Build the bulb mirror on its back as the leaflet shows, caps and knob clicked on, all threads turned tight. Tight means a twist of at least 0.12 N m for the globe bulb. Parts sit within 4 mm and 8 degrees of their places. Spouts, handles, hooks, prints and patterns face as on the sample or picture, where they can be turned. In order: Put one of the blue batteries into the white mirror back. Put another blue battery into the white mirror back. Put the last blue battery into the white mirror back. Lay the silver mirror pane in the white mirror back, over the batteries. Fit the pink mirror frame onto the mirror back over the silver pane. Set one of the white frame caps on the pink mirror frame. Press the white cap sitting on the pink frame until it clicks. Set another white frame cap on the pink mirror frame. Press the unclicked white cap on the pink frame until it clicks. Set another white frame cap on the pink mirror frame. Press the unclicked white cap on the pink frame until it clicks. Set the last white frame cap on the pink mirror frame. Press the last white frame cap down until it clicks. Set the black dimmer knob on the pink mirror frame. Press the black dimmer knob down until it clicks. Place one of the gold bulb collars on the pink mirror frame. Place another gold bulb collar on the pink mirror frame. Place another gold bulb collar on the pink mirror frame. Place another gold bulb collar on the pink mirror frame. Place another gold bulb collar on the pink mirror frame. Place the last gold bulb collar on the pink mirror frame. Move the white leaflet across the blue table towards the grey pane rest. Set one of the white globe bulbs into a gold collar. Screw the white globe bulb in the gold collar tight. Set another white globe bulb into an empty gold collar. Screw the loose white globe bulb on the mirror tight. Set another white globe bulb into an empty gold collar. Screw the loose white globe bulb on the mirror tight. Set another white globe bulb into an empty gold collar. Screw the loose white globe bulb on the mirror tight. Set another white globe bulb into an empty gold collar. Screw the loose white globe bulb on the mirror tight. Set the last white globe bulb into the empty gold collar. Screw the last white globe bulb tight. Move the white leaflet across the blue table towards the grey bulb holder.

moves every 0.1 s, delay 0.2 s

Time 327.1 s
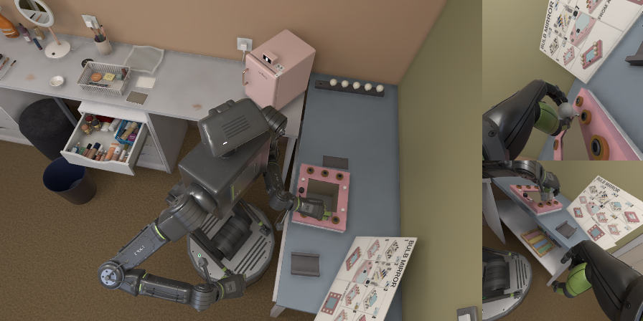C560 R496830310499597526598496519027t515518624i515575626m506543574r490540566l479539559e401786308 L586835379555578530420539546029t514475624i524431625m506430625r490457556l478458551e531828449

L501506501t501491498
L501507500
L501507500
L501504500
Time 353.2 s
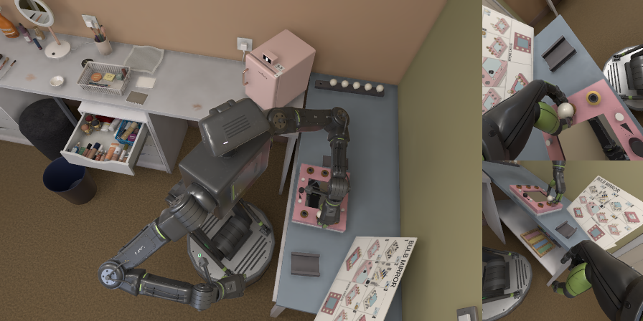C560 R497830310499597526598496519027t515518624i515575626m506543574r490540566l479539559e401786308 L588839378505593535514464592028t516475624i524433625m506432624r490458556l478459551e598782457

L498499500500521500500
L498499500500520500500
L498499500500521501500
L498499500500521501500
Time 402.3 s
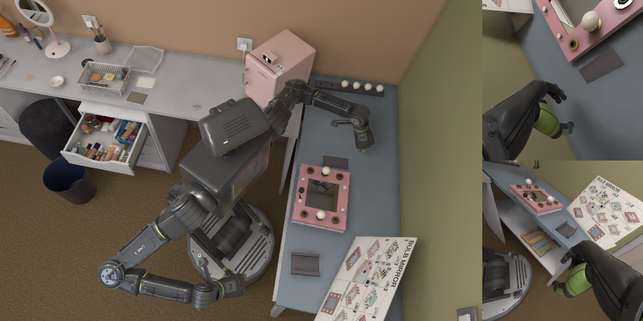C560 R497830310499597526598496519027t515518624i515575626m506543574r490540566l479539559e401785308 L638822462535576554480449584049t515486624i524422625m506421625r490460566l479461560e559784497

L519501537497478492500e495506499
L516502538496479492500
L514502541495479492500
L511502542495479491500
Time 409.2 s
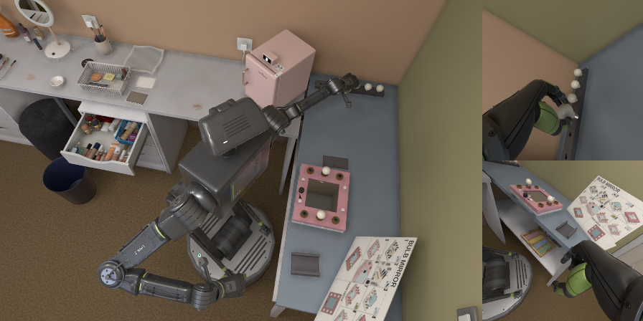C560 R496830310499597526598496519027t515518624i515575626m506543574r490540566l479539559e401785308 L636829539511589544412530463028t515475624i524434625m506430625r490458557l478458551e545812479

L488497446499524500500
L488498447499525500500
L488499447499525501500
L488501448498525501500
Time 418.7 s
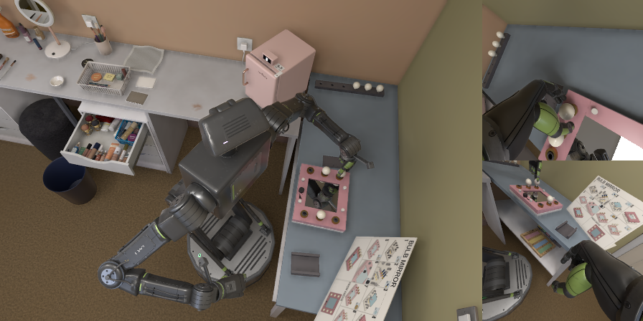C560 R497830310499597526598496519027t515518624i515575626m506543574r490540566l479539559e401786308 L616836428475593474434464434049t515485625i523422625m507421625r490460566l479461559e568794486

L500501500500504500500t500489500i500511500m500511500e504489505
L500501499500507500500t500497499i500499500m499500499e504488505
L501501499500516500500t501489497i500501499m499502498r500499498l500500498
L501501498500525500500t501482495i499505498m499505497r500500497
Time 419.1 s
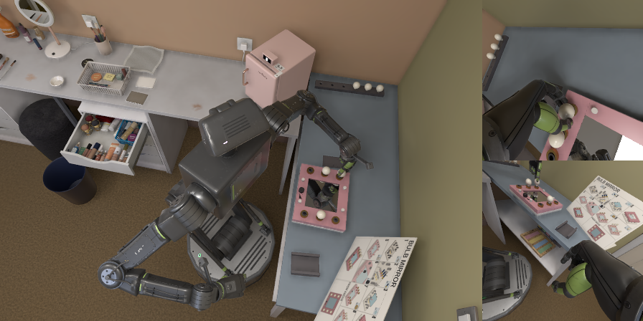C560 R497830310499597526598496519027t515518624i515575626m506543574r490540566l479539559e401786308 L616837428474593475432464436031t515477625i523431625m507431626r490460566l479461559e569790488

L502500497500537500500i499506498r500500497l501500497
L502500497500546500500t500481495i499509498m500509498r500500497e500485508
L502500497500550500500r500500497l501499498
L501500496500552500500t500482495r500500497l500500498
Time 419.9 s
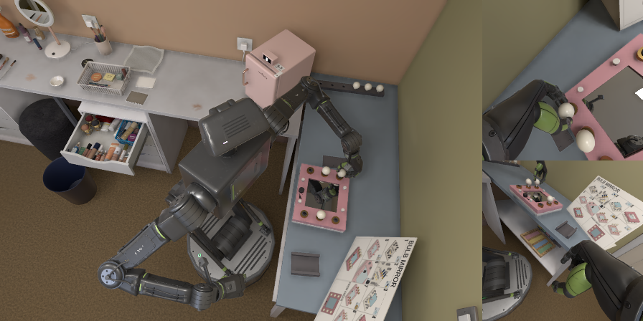C560 R496830310499597526598496519027t515518624i515575626m506543574r490540566l479539559e401786308 L616837427465593510411464527029t516475624i524431625m506432625r490460560l479460555e571776494

L496500498500551500500e510490495
L496501499500551501500r499499499l500499499
L496501499500552501500
L495501500500552500500
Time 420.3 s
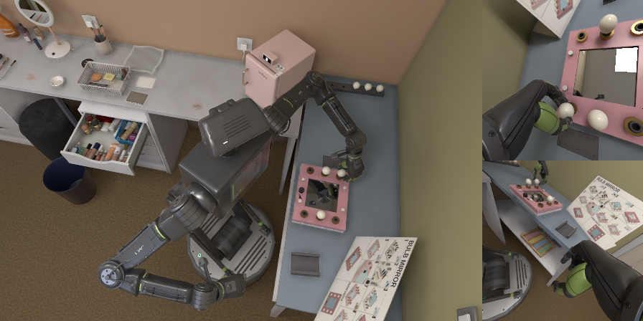C560 R497830310499597526598496519027t515518624i515575626m506543574r490540566l479539559e401786308 L616837426486593533462464585029t515475624i524431625m506431625r491459557l479459552e576769494

L495500501500552500500t500482495r500498499l500499499
L496500502500551501500
L496501502500551501500
L496500503500549501500
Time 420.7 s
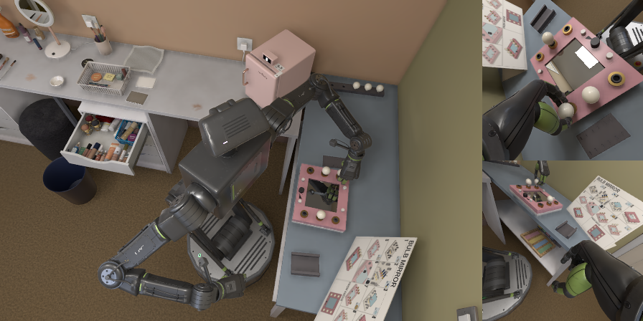C560 R497830310499597526598496519027t515518624i515575626m506543574r490540566l479539559e401786308 L615837426513593534531464588029t515475624i523432625m506431625r490458556l478458551e579770491

L497500502500538501500
L498500501500524500500
L499500501500512500500
hold
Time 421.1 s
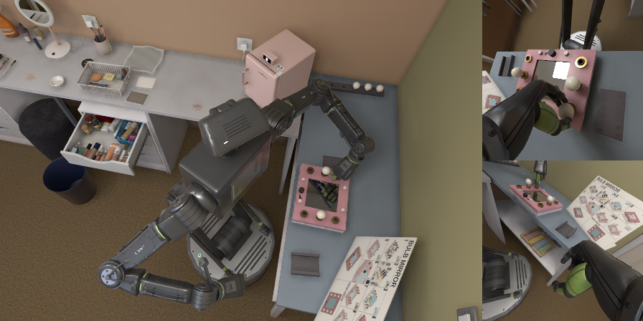C560 R497830310499597526598496519027t515518624i515575626m506543574r490540566l479539559e401786308 L615837427531593518580464548029t514476624i523432625m506432625r490457556l478458551e581774487

hold
L499500500501499500500t501486497i499506499m500505499
L499500499501497500500t500495499i500502499m500502499
L500500499500490500500t500501500i500499500m500499500
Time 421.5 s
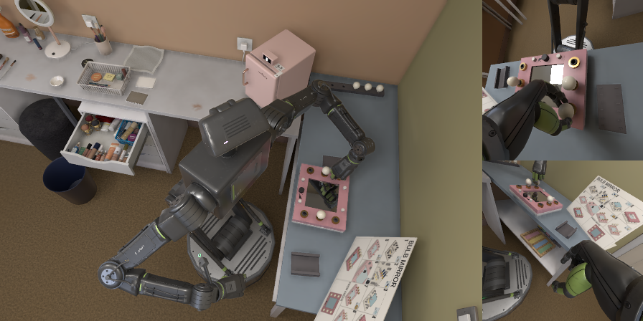C560 R497830310499597526598496519027t515518624i515575626m506543574r490540566l479539559e401786308 L615837427533593514585464539029t514476624i523432625m506432625r490457556l478458551e581775487

L500500498500480500500t500503500i500496500m500497500
L501499498500466500500t500504500i500494500m500495500
L503499498500454499500t501504500i500494500m500494500r500502504l501502503
L504499498500448499500r500501503l501503504e494489510
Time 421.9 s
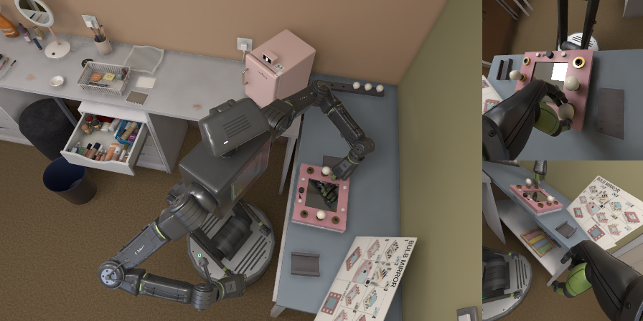C560 R497830310499597526598496519027t515518624i515575626m506543574r490540566l479539559e401786308 L614837427530593520578464552033t514479624i524431625m506430625r490457556l478458551e581774487

L504499498499447499500t501501500r500502507l500501503e493489510
L504499499499447499500r500500504l500501502e494485510
L504499500500447500500r500500504l500500502
L504499500500447500500r500500502
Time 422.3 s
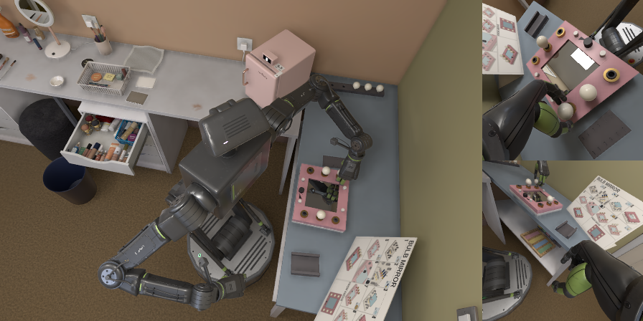C560 R497830310499597526598496519027t515518624i515575626m506543574r490540566l479539559e401786308 L615837427509593535523464590042t515482624i524425625m506425625r490459560l478460554e578770491

L504499500500447500500r500500502l500500502e491504506
L503499501500447500500r500500502
L503499503500447499500l500500502
L502499503500447499500r500501501
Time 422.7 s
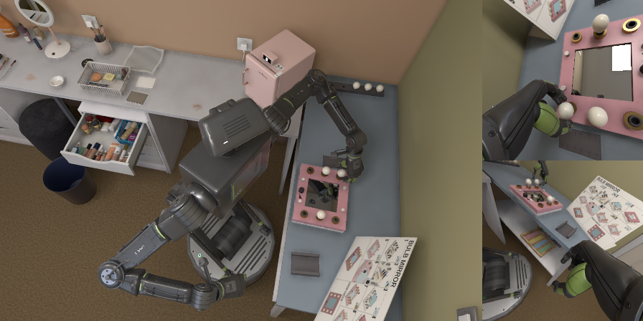C560 R497830310499597526598496519027t515518624i515575626m506543574r490540566l479539559e401785308 L616837427481593531452464580042t515482624i524425625m506424625r490459564l478460557e576767494

L501499503500447500500r500501501
L501499503500447500500l501500501
L500500503500447500500
L499500503500447500500e500521490
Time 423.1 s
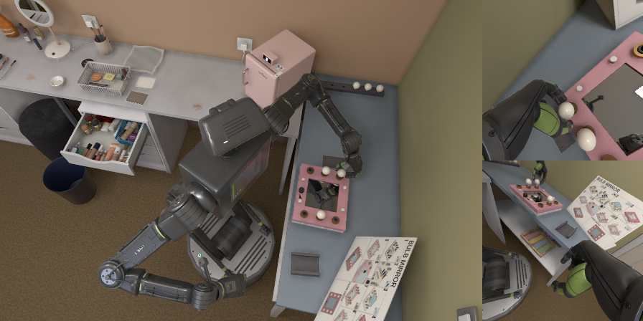C560 R497830310499597526598496519027t515518624i515575626m506543574r490540566l479539559e401785308 L616837428465593508409464522042t515482624i524425625m506424625r490460566l478460558e571775495

L499499502500449500500l500501501
L499499502500461500500
L499499501500476500500
L499500500501488500500
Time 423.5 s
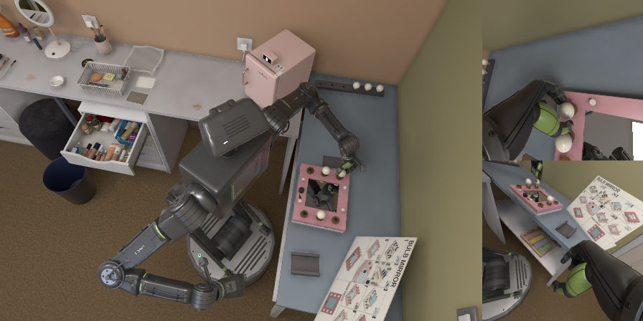C560 R497830310499597526598496519027t515518624i515575626m506543574r490540566l479539559e401786308 L616837428470593481421464451042t515482624i524425625m506424625r490460566l479461559e570785491

hold
hold
L500499500
Lt500494500i500505500m501505500
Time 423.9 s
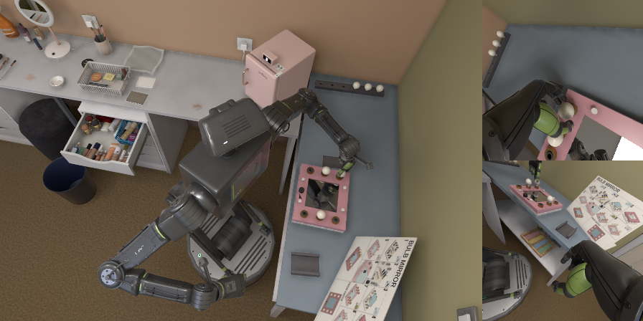C560 R497830310499597526598496519027t515518624i515575626m506543574r490540566l479539559e401786308 L616837428475594475434465434042t515482624i524425625m506424625r490460566l479461560e570789488

L500500500500501500500t500498500i500500501m501500500
L501500500500503500500t500492499i500502500m500503500r500500499l500500499
L501500500500505500500t500496500i500504500m500504500r499500500
L501500499500507500500i500505500r499500500
L502500499500515500500t500502500i500504500m500504500r500500501l501500500
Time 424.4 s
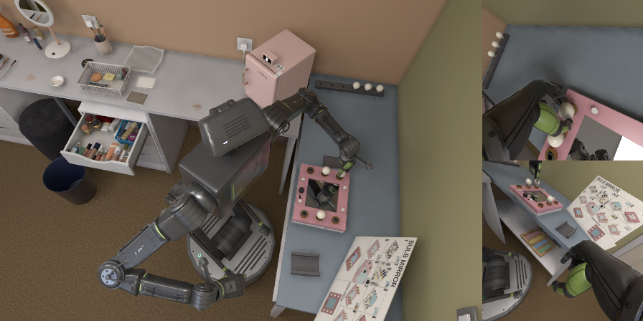C560 R497830310499597526598496519027t515518624i515575626m506543574r490540566l479539559e401786308 L616837428474593475433464435037t515478624i524426625m507426625r490460566l478461560e570788489

L502500498500525500500i500505500m500499500
L501500497500537501500t500494499i500502500m500501500r500500499
L501500496500546501500t501485497i499504499m500504499r500500497l500499498
L500500496500551500500t501482496i499507498m500507498l500500497
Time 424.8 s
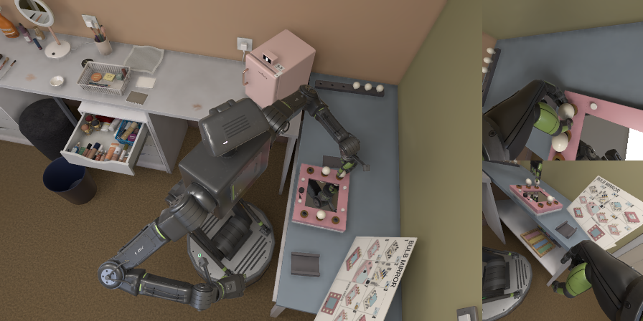C560 R497830310499597526598496519027t515518624i515575626m506543574r490540566l479539559e401786308 L616837428469593482420464452033t515479624i524432625m506431625r490460566l479461559e571785490

L500500496499552500500t501481495i499509497m500508497r500500497l501500497
L500500496499551500500t500483496r500500497l501499498
L499500496500551500500t500482496i499510498r500500497l501499498
L498499496500551500500i499509498r500500497l500500498
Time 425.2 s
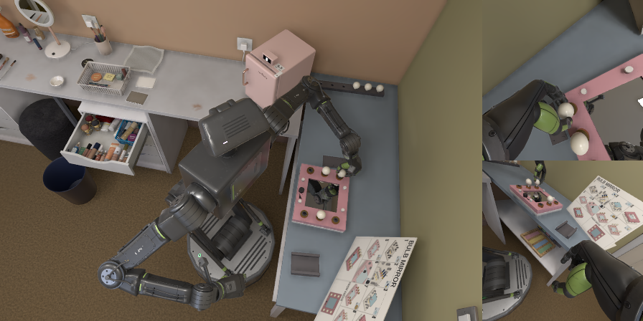C560 R496830310499597526598496519027t515518624i515575626m506543574r490540566l479539559e401786308 L616838427464593507408464517029t516475624i524432625m507431625r490460563l479461557e572775494

L497500497500552500500r500500497l500500498
L496500497499552500500
L495500498499551500500t501482495m499508498r500499497l500499498
L495500499500551500500
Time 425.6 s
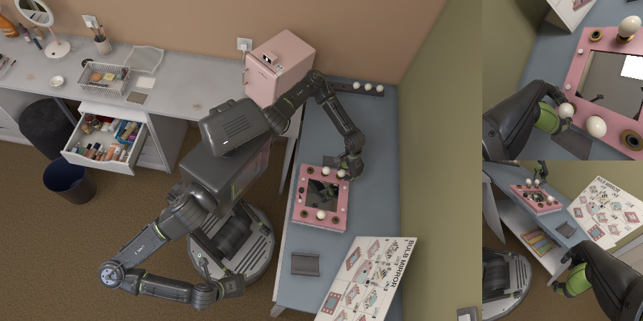C560 R497830310499597526598496519027t515518624i515575626m506543574r490540566l479539559e401786308 L616838427479593530447464576029t515475624i524432625m507432624r490460560l479460554e576767494

L495500499500551500500
L495500500500551500500t502482495r500499499l500499499
L495500501500552501500
L496500502500552501500
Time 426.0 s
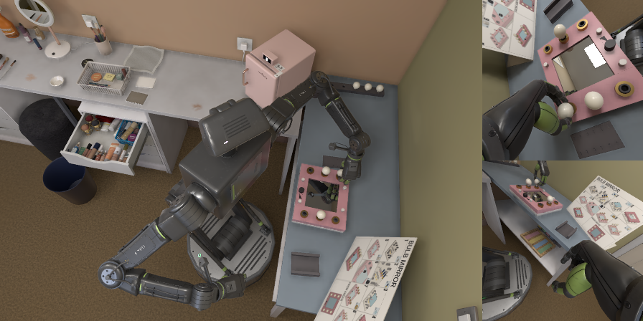C560 R497830310499597526598496519027t515518624i515575626m506543574r490540566l479539559e401786308 L615838426505593536514464592028t515476624i524432625m506432625r490459557l478459552e579768491

L496500502500549500500r499499499
L497500502500538500500
L498500501500524501500
L498499501500512501500
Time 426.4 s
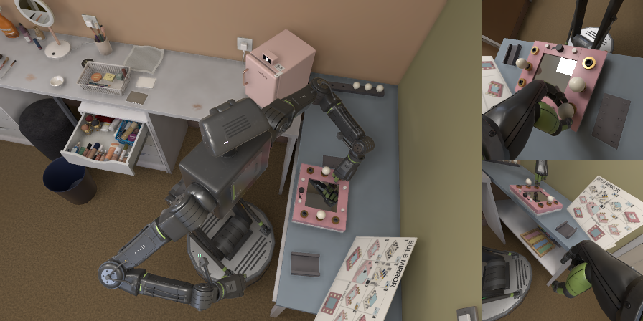C560 R497830310498597526598496519027t515518624i515575626m506543574r490540566l479539559e401786308 L615838427529593522573464558028t515476624i524433625m506432625r490459556l478458551e581773488

hold
hold
L499499500501499500500t501485496i499506498m500505498r500499500
L499499500501496500500t500495499i500502499m500502499
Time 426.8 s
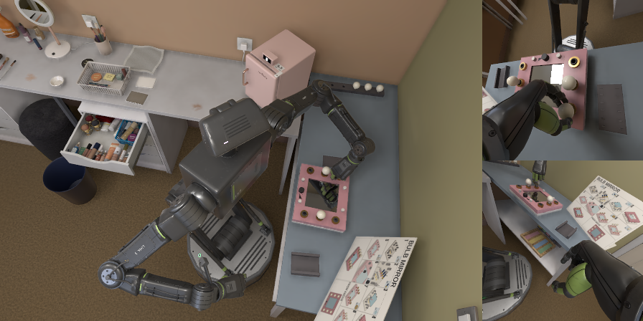C560 R497830310498597526598496519027t515518624i515575626m506543574r490540566l479539559e401786308 L615838427532594514585465539028t516476624i524433625m506433625r490458556l478458551e581774487

L499499499500489500500t500501500i500499500m500499500r500501500
L500499499500480499500t500503500i500497500m500497500r500501500
L501499498500466499500t500504500i500495500m500495500
L502499497500454500500t500505500i500493500m500494500r500500503l501502502
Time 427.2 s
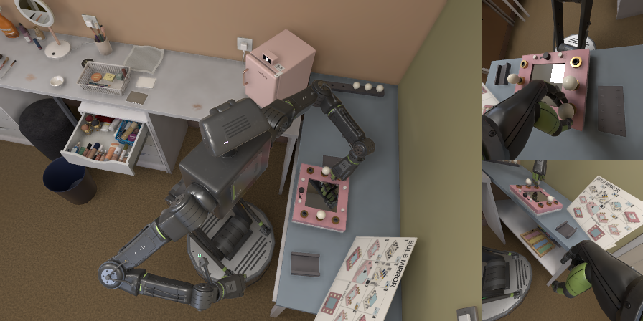C560 R497830310498597526598496519027t515518624i515575626m506543574r490540566l479539559e401786308 L615838427531594517582465545031t515478624i524432625m506432625r490458556l478458551e581774487

L503500498500448500500t500503500r500501504l500501503e494489509
L505500499500447499500t500501500r500501507l500502506
L505499499500447499500
L504499500500447500500r500500504l500500503
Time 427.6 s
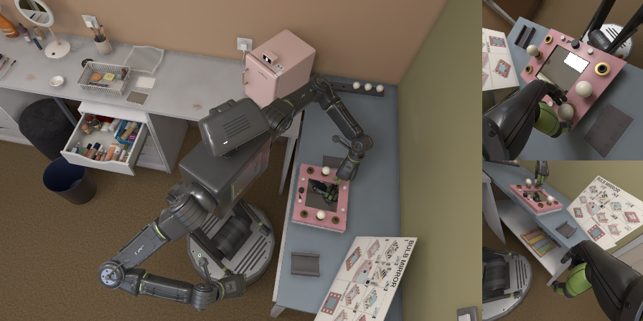C560 R497830310498597526598496519027t515518624i515575626m506543574r490540566l479539559e401785308 L615838426515593533540464584042t515483624i524425625m506426625r490459559l478460553e579771490

L504499501500447500500r500500502l501500502e498483506
L503499501500448500500r500500502e494497506
L503499501500448500500
L503499502500447499500l500500501
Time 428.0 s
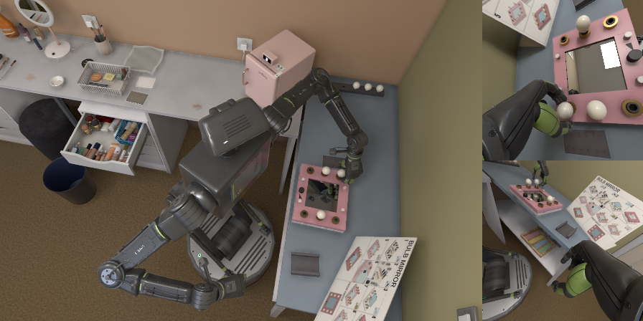C560 R497830310499597526598496519027t515518624i515575626m506543574r490540566l479539559e401785308 L616838427487593534468464587043t515482624i524424625m506425625r490460564l478460558e578763493

L502499503500447499500
L501499503500446500500
L501499503500447500500
L500499503500447500500e498518495
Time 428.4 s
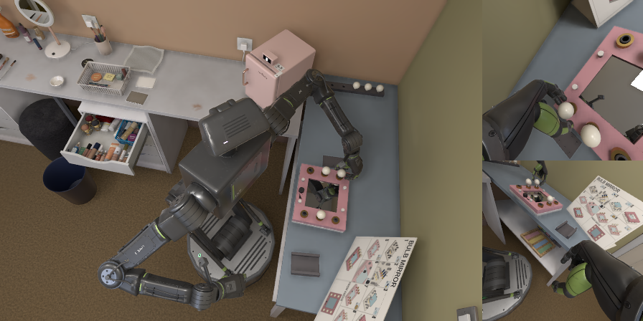C560 R497830310499597526598496519027t515518624i515575626m506543574r490540566l479539559e401786308 L616838427467593515415464539043t515482624i524424625m506425625r490460566l478461559e574769495

L499500503500446500500
L499499503500449500500
L499499502500462500500
L499499501501476500500
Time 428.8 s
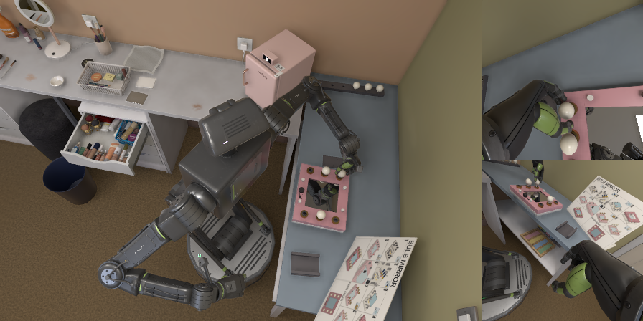C560 R497830310499597526598496519027t515518624i515575626m506543574r490540566l479539559e401786308 L616838428466593487413464466043t515482624i524424625m506425625r490460566l478461559e572777493

L499500500501488500500
hold
hold
hold
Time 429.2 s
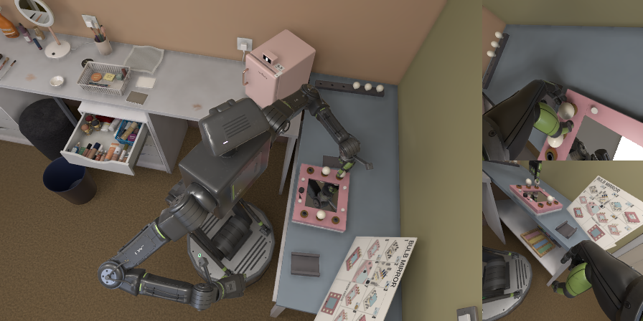C560 R497830310499597526598496519027t515518624i515575626m506543574r490540566l479539559e401786308 L616838428475593475434464434043t515482624i524424625m506425625r490460566l478461559e572784490

L501499500500502500500t500489500i500511500m501510500
L501499500500503500500t500495500i500502500m500501500
L501500500500504500500t500497500i500503500m500503500
L502500499500507500500t500501500i500505500m500505500
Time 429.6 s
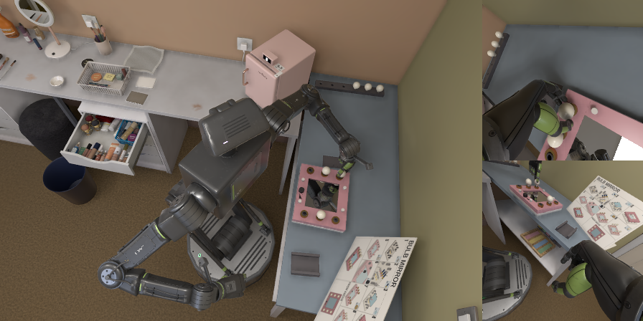C560 R497830310499597526598496519027t515518624i515575626m506543574r490540566l479539559e401786308 L616838428474593475433464435033t515478625i524430625m506430625r490460566l478461559e572784490

L502500499500515500500i500504500m500504500
L501500498500525500500i500505500m500505500
L501500497500537500500t500492498i500501499m500501499
L501500496500546501500t501484496i499504498m500504498r500500497l501500497
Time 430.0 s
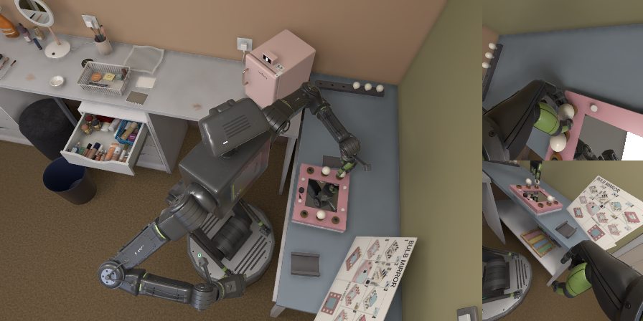C560 R497830310499597526598496519027t515518624i515575626m506543574r490540566l479539559e401786308 L617838428470593480423464447032t515479625i524432625m506432625r490460566l478461559e572782491

L500500496500551501500t501479495i499507498m500506497
L500499496499551500500m500507497r500500497
L499499496499551500500i499509499r500500497l501499498
L499500496500552500500t500483496i499509498m500508498l501499498
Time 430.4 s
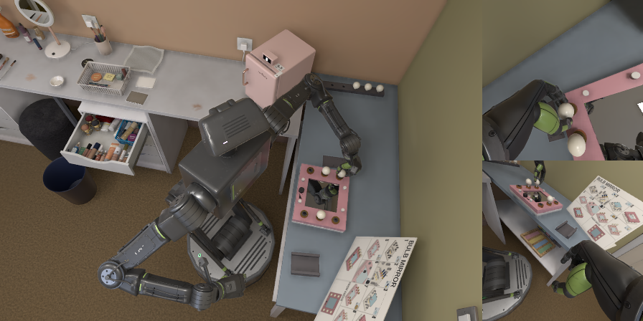C560 R496830310499597526598496519027t515518624i515575626m506543574r490540566l479539559e401786308 L616838427464593503407463508029t516476624i524432625m506432625r490460563l479461557e574773494

L498500496500552500500r500500497l500500498
L497500497500551500500r500500497l500500498
L496500498499551500500
L496500498500551500500i498508498r500499497l500499498
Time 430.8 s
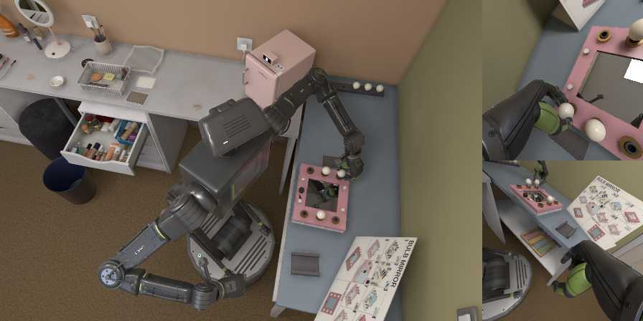C560 R497830310499597526598496519027t515518624i515575626m506543574r490540566l479539559e401786308 L616838426476593527439464571028t515476624i524433625m506432625r490460560l479460554e577764494

L495500499500551500500
L495500500500551500500
L495500501500552501500t501482495r500499499l500499499
L496500501500552501500
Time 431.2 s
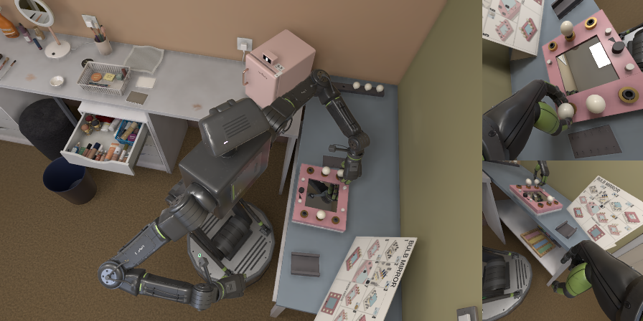C560 R497830310499597526598496519027t515518624i515575626m506543574r490540566l479539559e401786308 L616838426502593536504464593028t515476624i524433625m506433625r490459557l478459552e579765492

L496500502500551500500
L496500503500549500500r499499499
L497500502500538500500
L498500501500524500500
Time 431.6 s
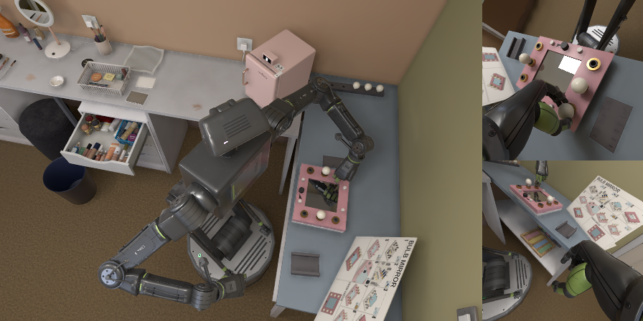C560 R497830310499597526598496519027t515518624i515575626m506543574r490540566l479539559e401786308 L615838427526593524568464564028t515476624i523433625m506433625r490458556l478458551e581772489

L499499500500512500500
L499499500
hold
hold
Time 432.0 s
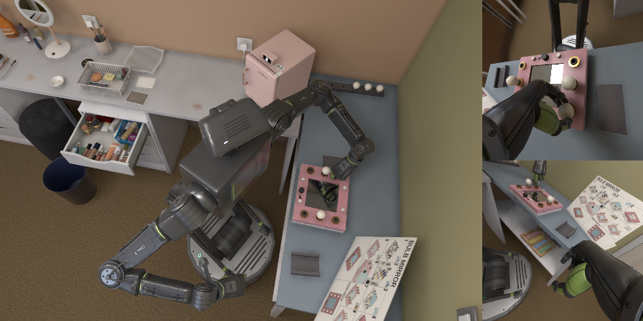C560 R497830310499597526598496519027t515518624i515575626m506543574r490540566l479539559e401786308 L615838427533593514585464539028t515477624i523433625m506433625r489458556l478458551e582774487

L499499500500499500500t500490498i500504499m500504499
L500499499500496500500t501500500i500501500m500501500
L500499499501489500500t500502500i500498500m500498500
L501499499500480500500t500504500i500495500m500496500
L502499498500466499500t500505500i500492500m500492500r500501502l500501501
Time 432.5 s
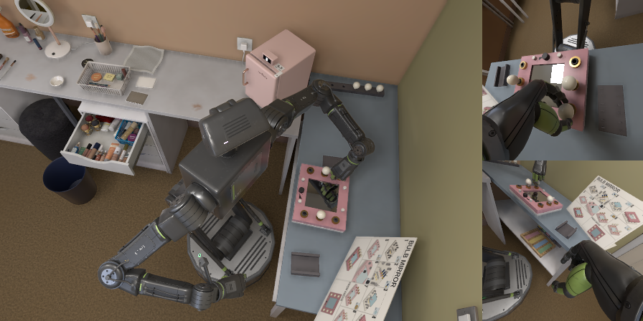C560 R497830310499597526598496519027t515518624i515575626m506543574r490540566l479539559e401786308 L615838427532594516583465543031t515478624i524433625m506433625r489458556l478458551e582774487

L503500497500454499500r501503503l500500503
L503499498500448500500t500501500r500501506l500501504
L504499499500447500500r500501504e495484510
L504499499500447500500r500500503l501502504
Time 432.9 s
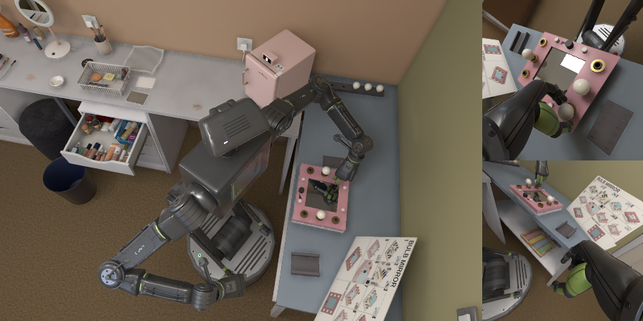C560 R497830310499597526598496519027t515518624i515575626m506543574r490540566l479539559e401786308 L615838426519593531548464580043t515483624i524425625m506425625r490460558l478459553e580771489

L504499499500448500500r500500502
L504499500500448499500r500500502l501501503e498481506
L503499501500447499500r500500502e492499507
L503499502500446500500r500500502
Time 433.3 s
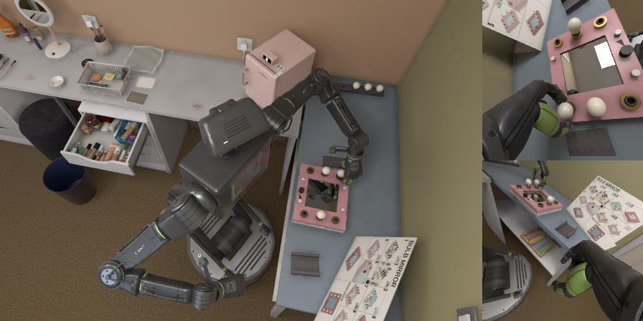C560 R497830310499597526598496519027t515518624i515575626m506543574r490540566l479539559e401785308 L616838427491593535477464590043t515482624i524425625m506424625r490460563l478461558e579763492

L503500503500446500500r500500502l500500501
L503499503500447499500
L502499503500447500500
L501499503500447500500
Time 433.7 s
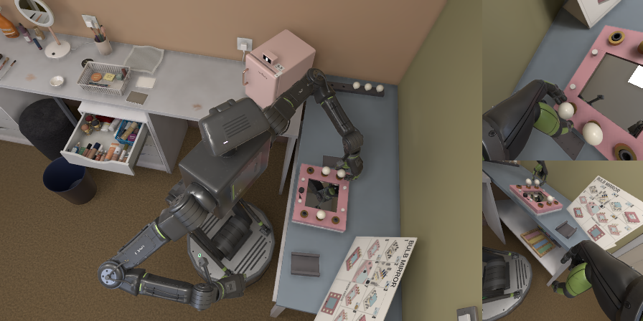C560 R497830310499597526598496519027t515518624i515575626m506543574r490540566l479539559e401785308 L616838427471593521424464554043t515482624i524425625m506424625r490460565l479461559e575766495

L500500503500447500500e498519495
L499500503500447500500
L498499503500449500500e501518491
L498499502500461500500
